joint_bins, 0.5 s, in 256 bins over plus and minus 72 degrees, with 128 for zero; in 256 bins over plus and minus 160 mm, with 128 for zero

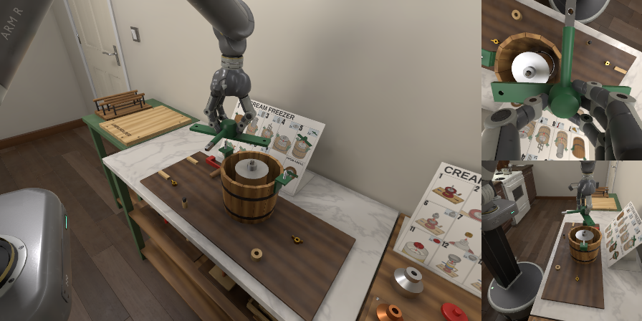R joints -17 34 12 84 -27 73 -116, 612 267 302, 0 2 -100, -59 81 2, 49, tips 0 -33 175, 30 25 177, 0 39 179, -30 22 176. Torso joints 820. Base. Camera 274 -313 627, 46 69 -56, 85 -53 4

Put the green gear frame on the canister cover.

138 130 121 128 134 125 141 58 128 128 128 128 128 128 128 128 128 128 128 128 128 128 128 128
